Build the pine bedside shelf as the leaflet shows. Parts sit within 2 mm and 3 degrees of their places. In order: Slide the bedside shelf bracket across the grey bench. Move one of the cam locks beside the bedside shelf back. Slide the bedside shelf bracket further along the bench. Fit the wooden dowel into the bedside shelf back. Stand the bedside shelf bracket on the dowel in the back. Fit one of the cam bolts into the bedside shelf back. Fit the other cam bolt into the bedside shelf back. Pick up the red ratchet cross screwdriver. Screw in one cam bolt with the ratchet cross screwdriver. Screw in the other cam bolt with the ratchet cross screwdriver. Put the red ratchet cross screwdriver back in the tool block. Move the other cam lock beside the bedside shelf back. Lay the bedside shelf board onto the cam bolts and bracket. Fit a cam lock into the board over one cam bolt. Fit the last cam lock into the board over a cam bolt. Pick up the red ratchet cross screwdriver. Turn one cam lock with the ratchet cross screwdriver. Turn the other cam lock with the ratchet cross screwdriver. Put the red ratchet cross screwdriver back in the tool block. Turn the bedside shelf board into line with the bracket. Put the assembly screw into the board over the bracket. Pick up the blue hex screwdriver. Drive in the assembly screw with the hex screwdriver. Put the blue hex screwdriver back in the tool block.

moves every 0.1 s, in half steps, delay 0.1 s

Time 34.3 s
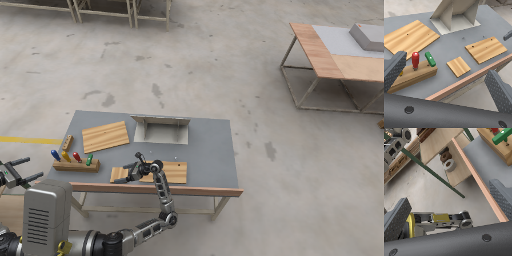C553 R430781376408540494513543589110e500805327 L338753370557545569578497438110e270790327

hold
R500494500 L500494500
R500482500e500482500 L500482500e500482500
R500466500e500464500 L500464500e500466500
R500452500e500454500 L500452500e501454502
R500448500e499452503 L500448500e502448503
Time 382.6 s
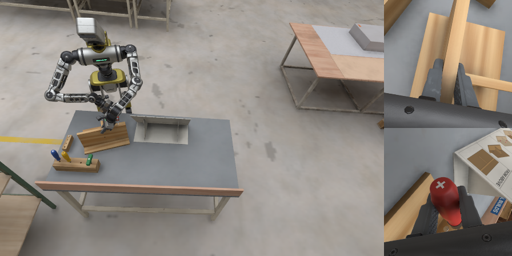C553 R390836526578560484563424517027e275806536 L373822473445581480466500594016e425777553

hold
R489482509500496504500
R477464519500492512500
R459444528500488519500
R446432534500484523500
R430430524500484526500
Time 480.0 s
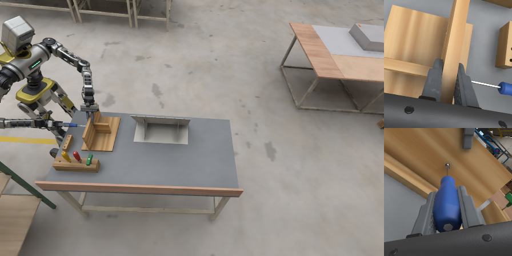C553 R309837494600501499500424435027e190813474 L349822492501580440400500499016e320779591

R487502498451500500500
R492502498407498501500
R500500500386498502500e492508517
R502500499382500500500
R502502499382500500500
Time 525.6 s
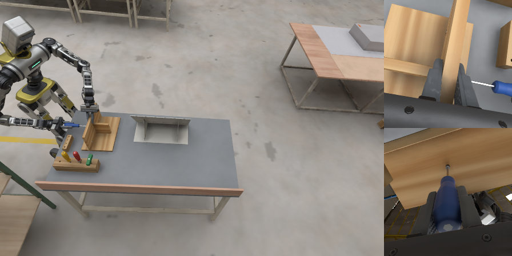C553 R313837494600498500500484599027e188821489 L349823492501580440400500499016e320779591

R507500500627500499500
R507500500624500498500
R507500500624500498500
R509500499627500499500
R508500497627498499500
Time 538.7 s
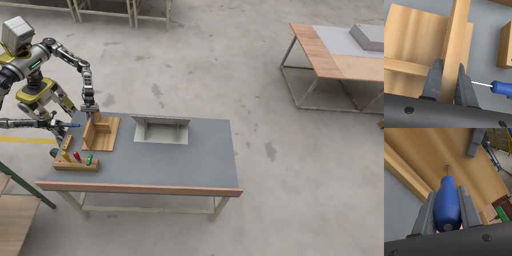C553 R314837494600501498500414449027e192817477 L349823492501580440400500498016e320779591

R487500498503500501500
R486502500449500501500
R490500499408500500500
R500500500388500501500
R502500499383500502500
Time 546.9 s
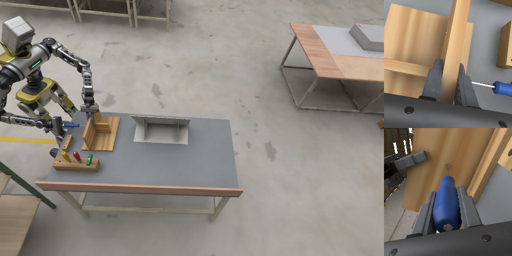C553 R313837495600501502500585448027e187824498 L349823492501580441400500498016e320779591

hold
hold
R509500499
R516500499504500500500
R512500500531500500500
R507500500558500499500
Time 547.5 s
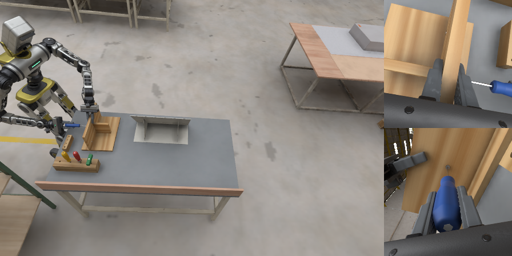C553 R315837495600501502500586449027e189825497 L349823492501580441400500498016e320779591

R507500500573500500500
R507500500574498499500
R507500500554498500500
hold
hold
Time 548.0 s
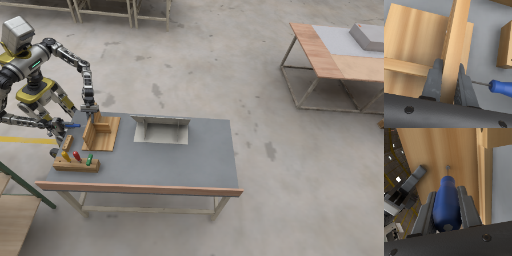C553 R315837495600500502500600496027e189824496 L349824492501581441400500498016e320779591

hold
R507500503556500498500
R507500503602500498500
R507500500621500498500e507496481
R507500500624498498500
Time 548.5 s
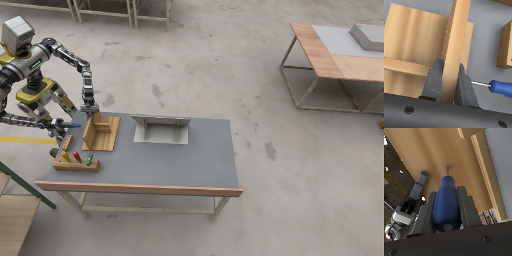C553 R315837495600499502500596529027e189824496 L349824492501581441400500498016e320779591

R507500500624498498500
R507500500624500498500
R507498500624500498500
R507498500624500498500
R507498500624500498500
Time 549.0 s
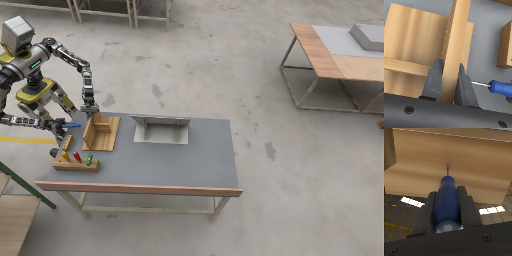C553 R315837495600498500501522598027e190823492 L349824492501581441400500498016e320779591

R507500500614500498500
R507500500576500497500
R507500500537500498500
hold
hold
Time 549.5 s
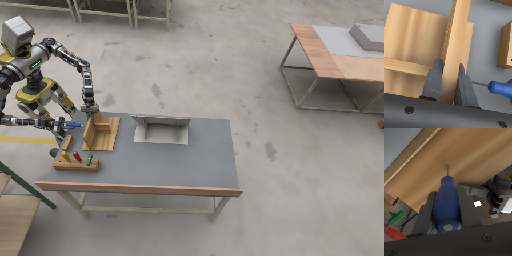C553 R315837495600498498501453588027e190822490 L349824492501581441400500498016e320779591

R506498499523498500500
R506498499539498499500
R507500500547500499500
R507500500549500500500
R507500500549500500500
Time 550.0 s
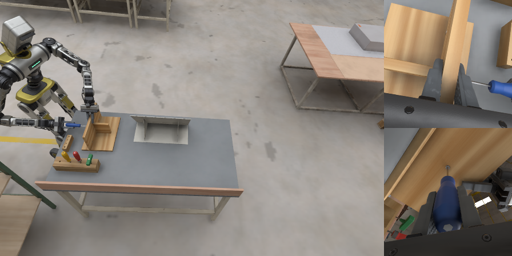C553 R315837495600498498500438578027e191822488 L349824492501581441400500498016e320779591

R507500500547500499500
R507500500547500499500
R506500499549500500500
R506500499549500500500
R506500499547500499500
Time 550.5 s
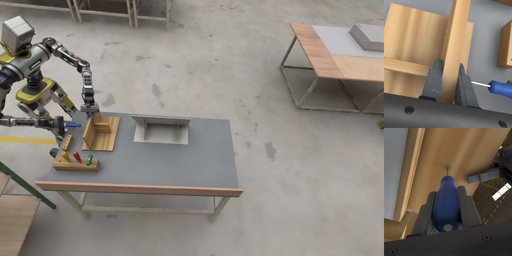C553 R315837495600499497501415552027e191821487 L349824492501581441400500498016e320779591

R507500500547500499500
R507500500548500498500
R507500500549500500500
R506500499548498501500e507496481
R506500499547500499500
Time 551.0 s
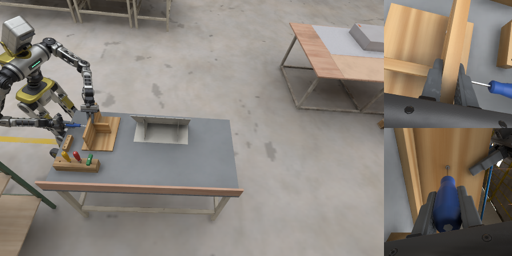C553 R316837495600500497501402520027e191821485 L349824492501581441400500498016e320779591

R507502500548500498500
R507500500549500500500
R507500500548500501500
R507500500547500499500
R507502500547500499500
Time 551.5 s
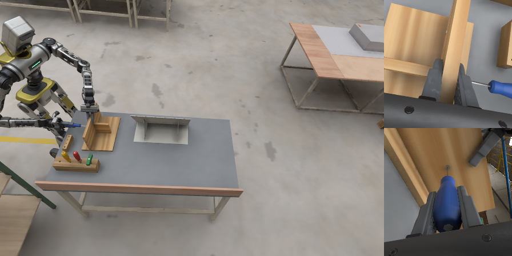C553 R316837495600501497501401485027e192820482 L349824492501581441400500499016e320779591

R507500500549498500500
R507500500549498500500
R507500500549500500500
R507500500548500501500
R507500500548500501500
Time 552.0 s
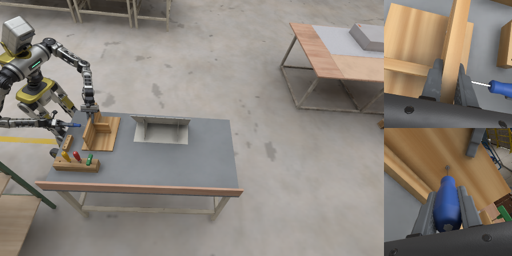C553 R316837495600501498500412452027e192819480 L349824492501581441400500499016e320779591

R507502500547500499500e509496488
R507502500535500499500
R507500500519498500500
hold
hold
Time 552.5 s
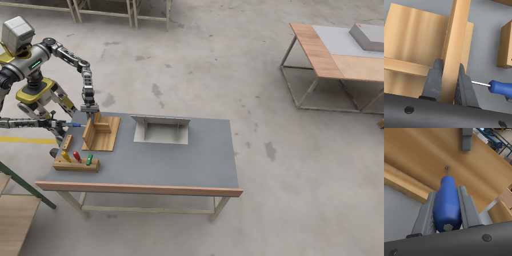C553 R316837495600502498500426433027e193818479 L349824492501581441400500499016e320779591

R497500502496500500500
R488500500474500500500
R487500501434498501500
R494500499398498502500
R500500500383500502500
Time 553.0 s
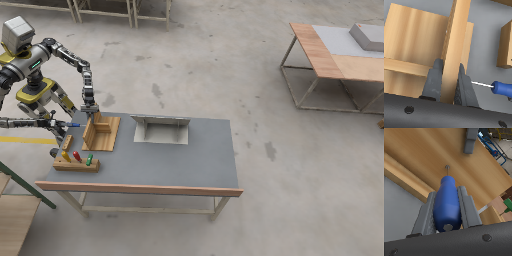C553 R314837495600501498500412452027e191817479 L349824492501581441400500499016e320779591

R499502498381500501500
R497502499381500501500
R500500500381500501500
R500500500382500503500 L494518501
R500500500382500503500
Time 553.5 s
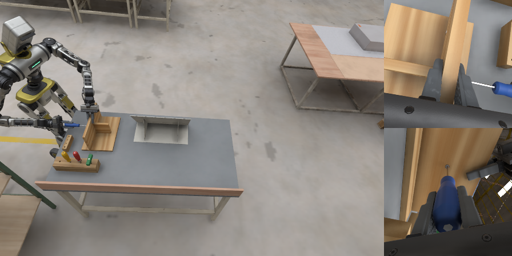C553 R313837495600499498500418557027e189820486 L349824492501581441400500499016e320779591

R499500498381500501500
R500500500390498500500
R504500500432498500500
R511500498477500500500
hold
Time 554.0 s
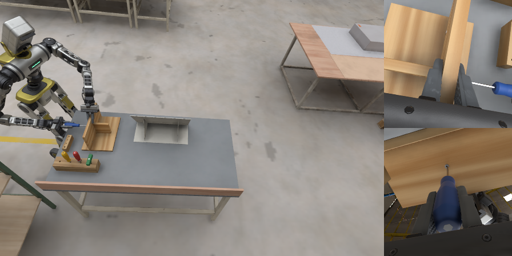C553 R314837495600498500500500600027e188822491 L349824492501581441400500499016e320779591

R504500500500500500500
hold
hold
hold
R494502499
R491502496
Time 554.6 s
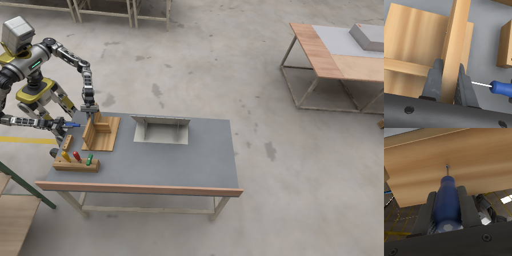C553 R315837495600498500500502600027e189823491 L349824492501581441400500499016e320779591

R496500498
R504500500
hold
hold
hold
R509500499
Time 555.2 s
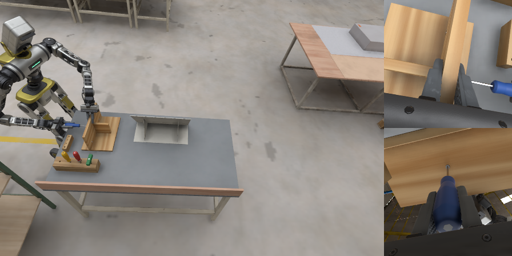C553 R314837495600498500500502600027e189822491 L349824492501581441400500499016e320779591

R515500498504500500500
R512500497529502498500
R508500497556502498500
R506498499572502498500
R506498499570500499500
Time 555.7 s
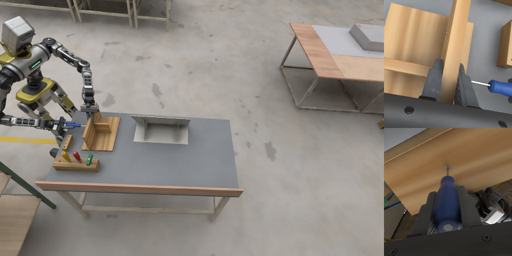C553 R316837495600498499500476597027e190823490 L349824492501581441400500499016e320779591

R506498499554500500500
hold
R506500499
hold
R506498499506502499500
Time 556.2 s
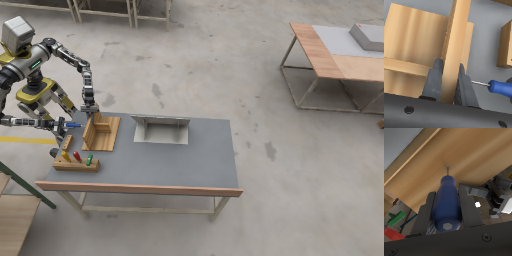C553 R316837495600498499500454589028e190822489 L349824492501581441400500499016e320779591

R504498500478502499500
R501498497450502498500
R487498498455500500500
R472500501
R465502501
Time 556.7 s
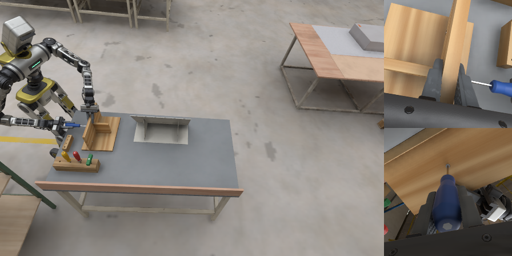C553 R314837495600497499500478597027e189822490 L349824492501581441400500499016e320779591

R468500498e474478485
R483500499e485486488
Re497496495
R500502500
hold
R500500500497500499500
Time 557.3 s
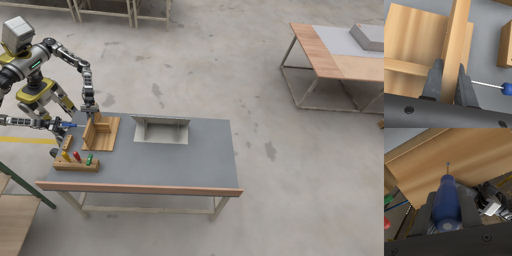C553 R308837494600498499500478598027e184818488 L349824492501581441400500499016e320779591

R497498499487500498500 L494512501
R492498498476500499500 L496506500
R486496497461498498500 L498502501
R482492497450498496500 L500500500500500500526
R479490497440498495500
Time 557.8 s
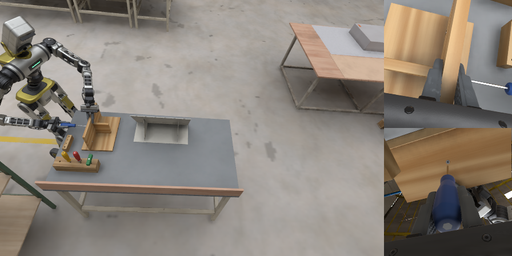C553 R306836494600496501499500600027e183817487 L349824492501581441400500499016e320779591

R477492498435498493500
R476490496432496493500
R477488493434494489500 L499496503
R475478490440490479500 L500482514
R473470486445484468500 L501464528
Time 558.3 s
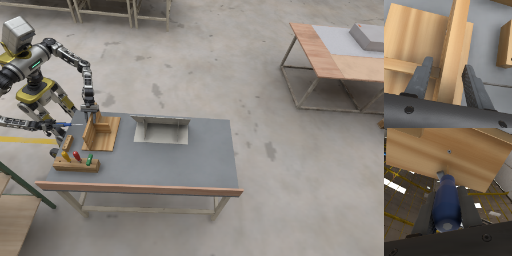C553 R300833493599489509499557582027e179812484 L349823493501581441400500499042e321779591

R470464486447480464500 L502442541
R472464485449478463500 L501428551
R477464486450474465500e529464440 L499422559
R484462486449468468500e537460435 L498424558
R494462487450462472500 L500438545
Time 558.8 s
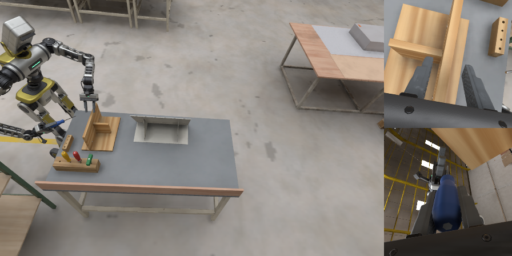C553 R293824489587470540510588546027e183803469 L349805505501580441400501498042e327773605

R503462486451460478500 L499456533
R507464484451458481500 L501476516
R506466482450458484500
R506468480449460487500 L500500500
R510470478447462491500
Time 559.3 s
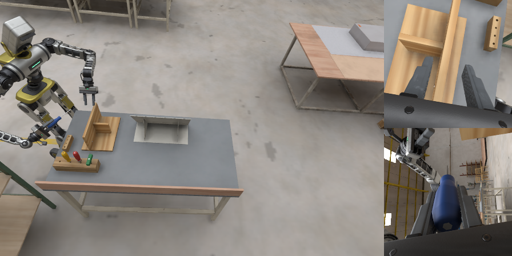C553 R293814484558484580519598506027e197792454 L349797511501581441400500499042e329769612

R518474472444466502500
R526478465440474514500
R529478459438478517500
R529478456438478517500
R532480449438482517500
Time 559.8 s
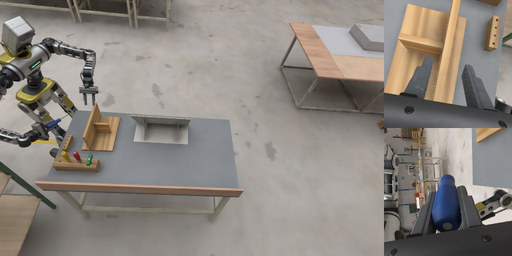C553 R299808476531535588516590459027e210782446 L349797511501581441400500499042e329769612

R532482442436488518500
R534486429437494520500
R535488420434500520500
R536488414434504520500
R534486411434504520500
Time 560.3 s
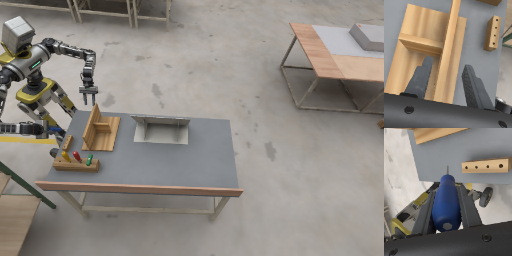C553 R308804457514583554507553416027e231779445 L349797511501581441400500499042e329769612

R528486400437506520500e560452505
R521488393440508521500e551446506
R510496395452508518500e538456507
R505508405467508511500e528472506
R501520426484504505500
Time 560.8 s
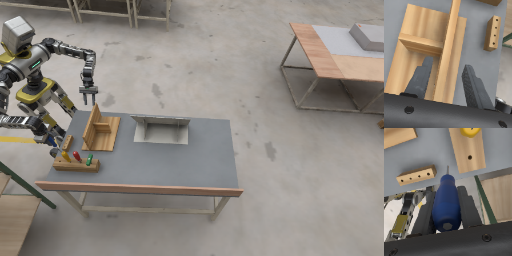C553 R313801431499600506495505400027e246767447 L349797511501581441400500499042e329769612

R500526451494500501500
R500520474
hold
hold
hold
hold
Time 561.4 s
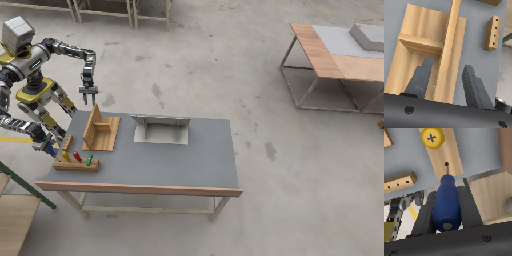C553 R313805421498600500493500400027e249766448 L349797511501581441400500499042e329769612

R501504502
R499508503
R499510503
R499510503499502498500
R501510502
R500510500
